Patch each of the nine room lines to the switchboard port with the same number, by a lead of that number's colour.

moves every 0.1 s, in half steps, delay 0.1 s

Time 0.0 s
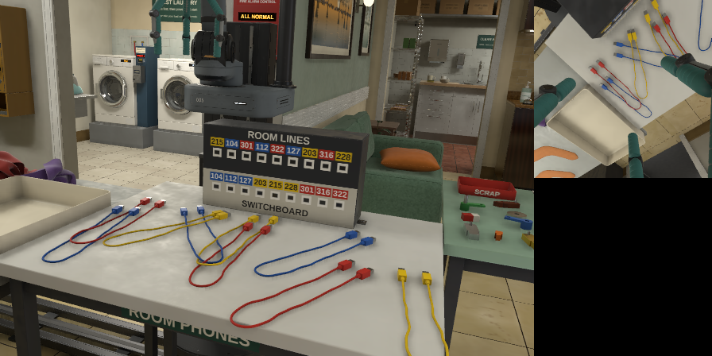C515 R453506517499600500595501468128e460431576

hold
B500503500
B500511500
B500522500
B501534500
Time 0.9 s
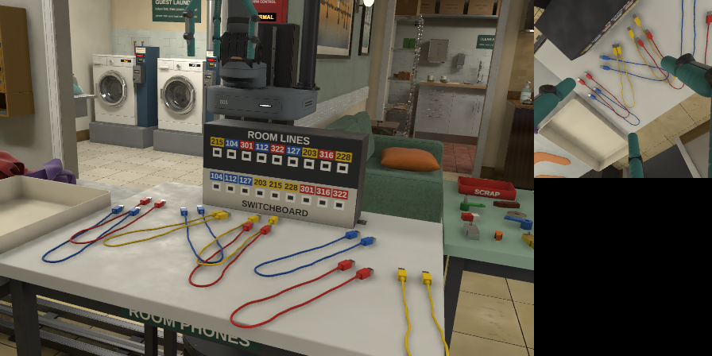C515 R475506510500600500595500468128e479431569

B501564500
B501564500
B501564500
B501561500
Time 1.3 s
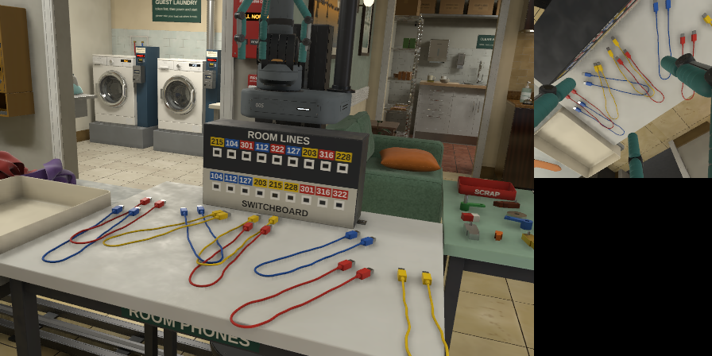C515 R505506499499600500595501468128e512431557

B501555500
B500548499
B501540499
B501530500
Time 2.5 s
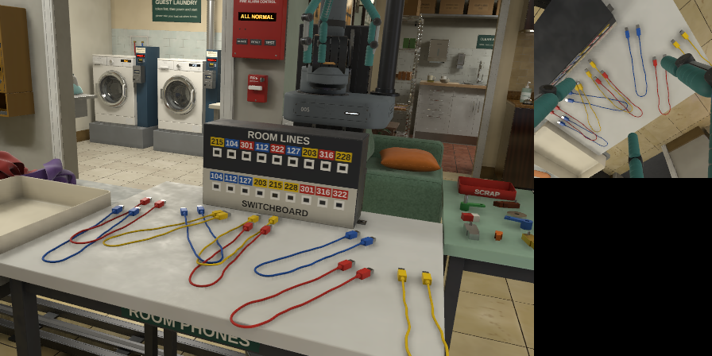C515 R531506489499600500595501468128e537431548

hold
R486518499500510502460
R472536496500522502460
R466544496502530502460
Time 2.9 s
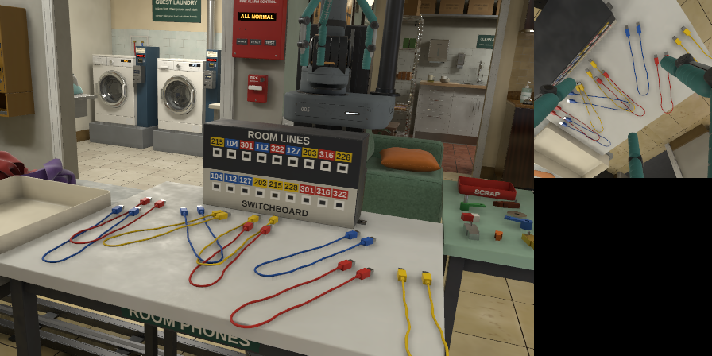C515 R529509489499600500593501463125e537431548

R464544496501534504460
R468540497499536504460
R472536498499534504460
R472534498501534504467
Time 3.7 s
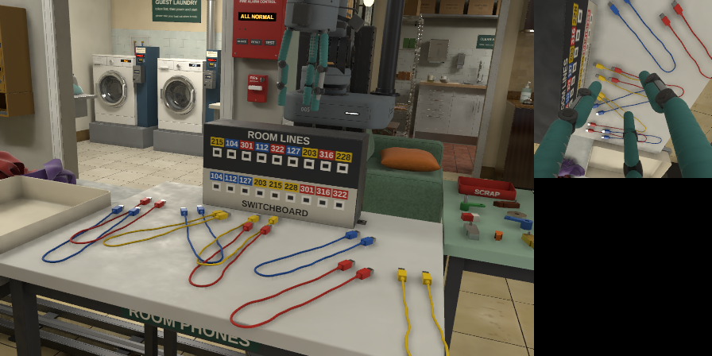C515 R515525488494600505560507421064e535433539

R476532499501534504500
R476530497501536504500
R476530497503536503500
R476530499503534503500
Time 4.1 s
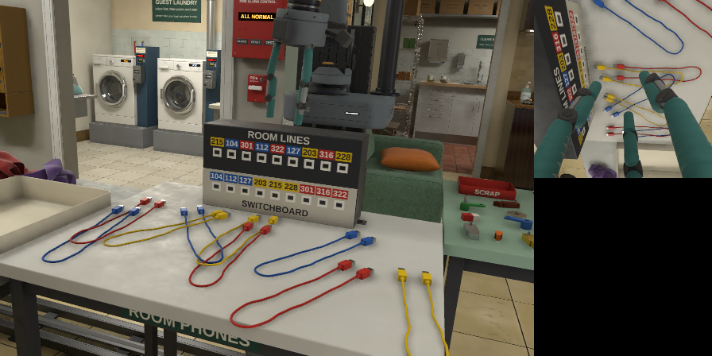C515 R510532488493599508536510407064e533435534

R474530498503534503500
R476532499503534503500
R474534498502536502500
R472534498502536502500
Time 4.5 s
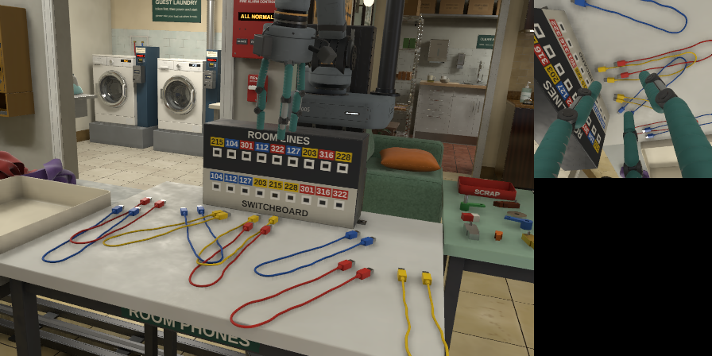C515 R504540487495599513506514401064e527439526

R472536498503536503500
R470540495503534503500
R468542497504532501500
R468540497502528500500
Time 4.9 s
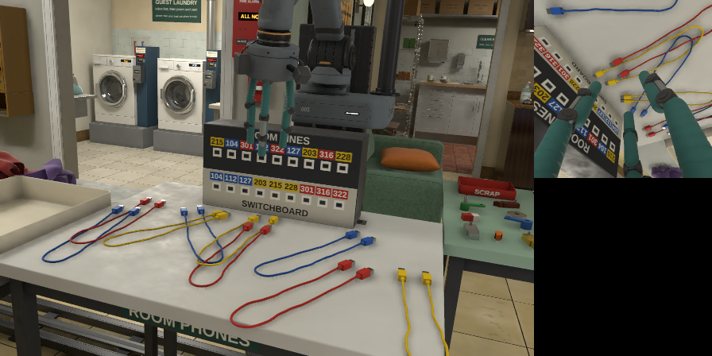C515 R498548487497598517483516403064e523443520

R472534498502522500500
R486518499
R496504499498502502500
hold
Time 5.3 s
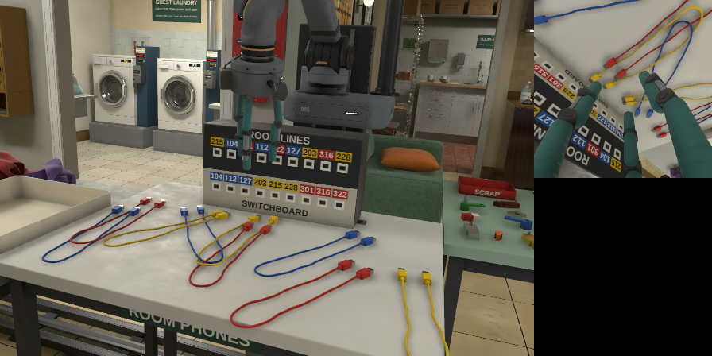C515 R493554486500598519470518406064e517448516

hold
R505518513
R510538527500502500466
R517554541500512500500
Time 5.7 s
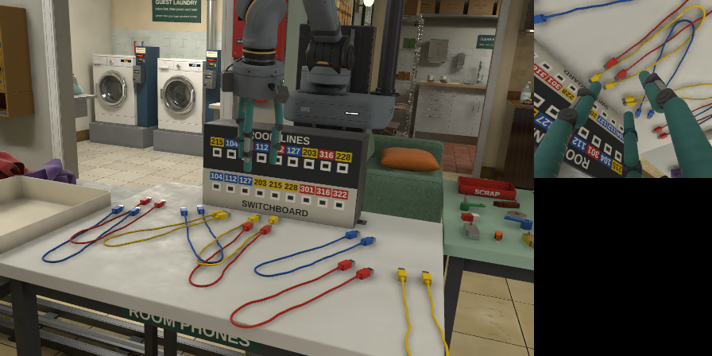C515 R495558489499598518470517406064e517448516

R520562548500524500500
R520562548500532500500
R516558545502534502500
R517554543502534502500
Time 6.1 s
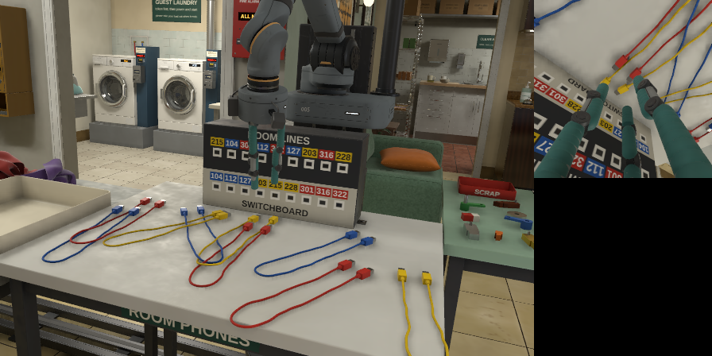C515 R499572500503598518450517415034e516451515

R517552541500534500500
R515552540500530500500
R512548536500522500500
R510536527500514500500
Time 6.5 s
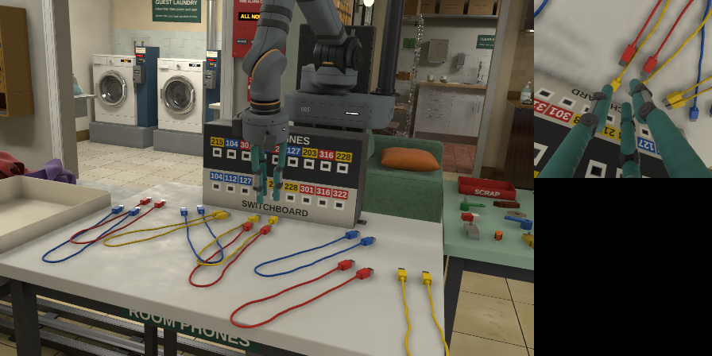C515 R502582507506598517433517427030e513455514

R508524518
R504512511
hold
R500500500
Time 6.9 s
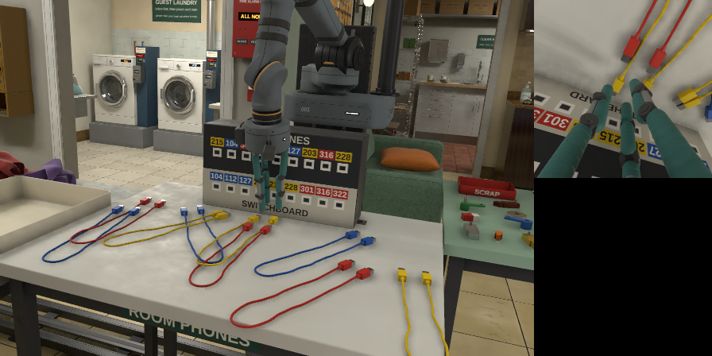C515 R503586511507598517430517430030e510458514

hold
R500502498
R500510498500502502500
R502518498500504502500
R502522498500504500500
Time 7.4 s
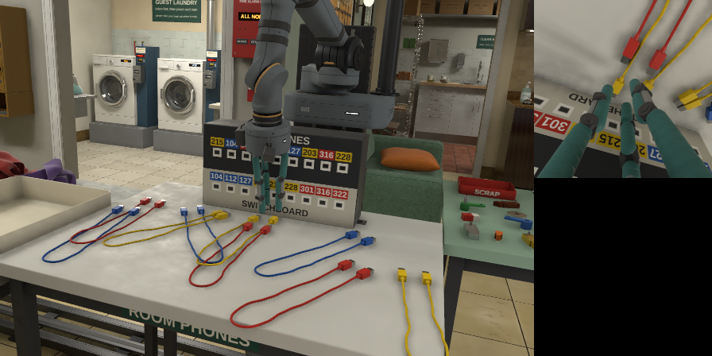C515 R504588511507598517430516431030e510459513

R502522498500506500500
R500522500
R500518500
R500516500
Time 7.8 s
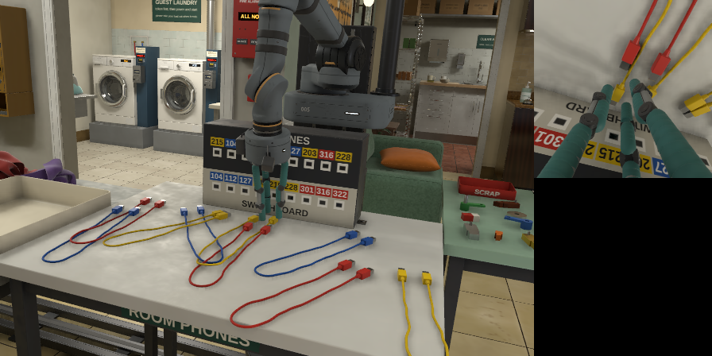C515 R504593511507598517427517433030e509463511

R500514498
R500510500
R500508500
hold
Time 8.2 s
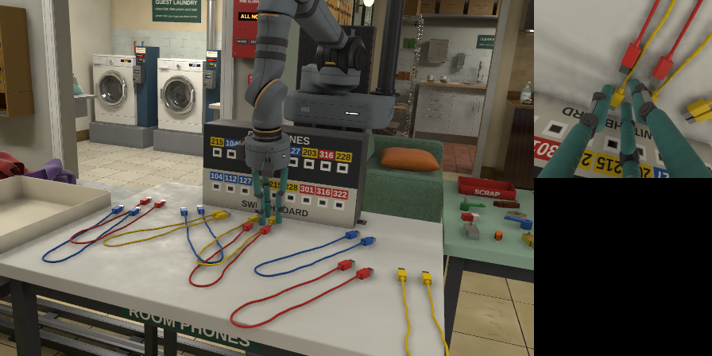C515 R504596510507598517427517433030e508465509

R500502498500500502480
R500500498500496500500
R502500500500494500500
R500500500500496500500
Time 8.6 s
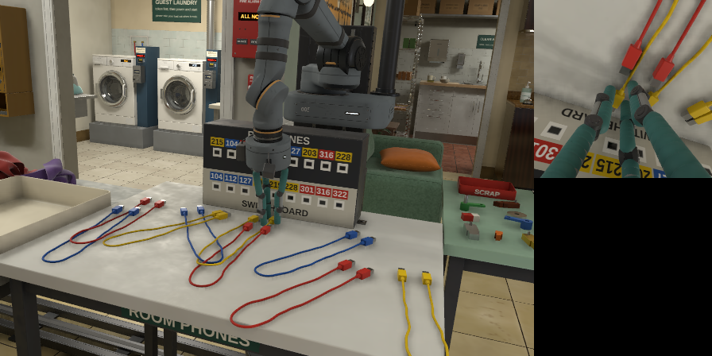C515 R504596510506598517429516431021e508466509

hold
hold
hold
hold
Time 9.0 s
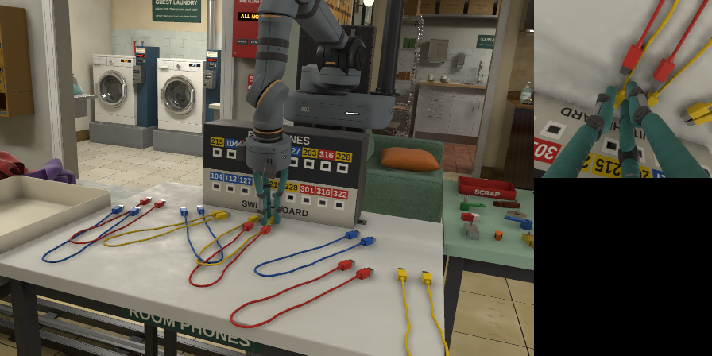C515 R504596510506598517429516431019e508466509

hold
hold
R504484499500492500500
R509466498500484500500
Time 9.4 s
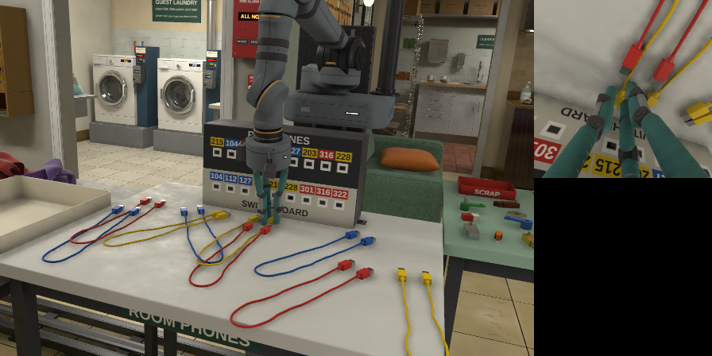C515 R504596510506598517430516431019e508466509

R513460495502478500500
R518464494502474498500
R524466493502474498500
R526468494500478500500
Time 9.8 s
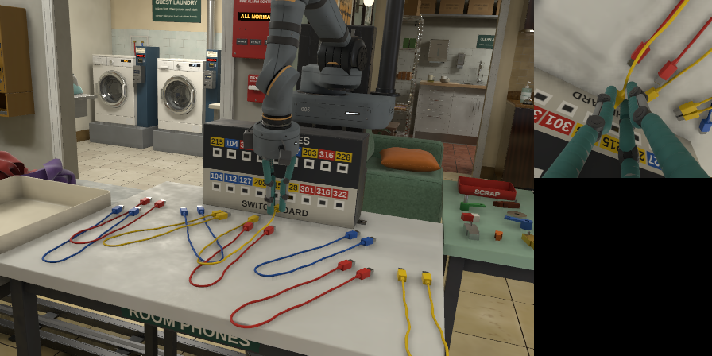C515 R508587509503598518443517419019e514459511

R525482499500486500500
R517496506
R507502506
R502500502
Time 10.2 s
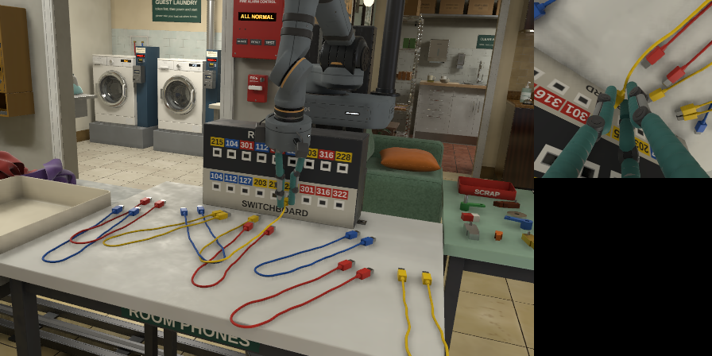C515 R512584509502598518451517415019e521455512

hold
hold
hold
hold
hold
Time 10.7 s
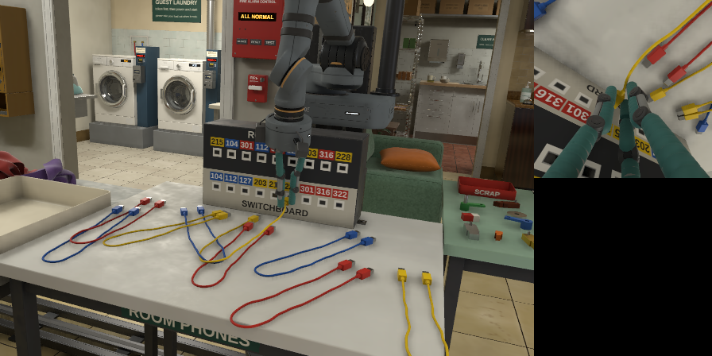C515 R512584509502598519450517415019e521455512

R499500504500502500500
R502502509
R504502511500502500500
R504500511
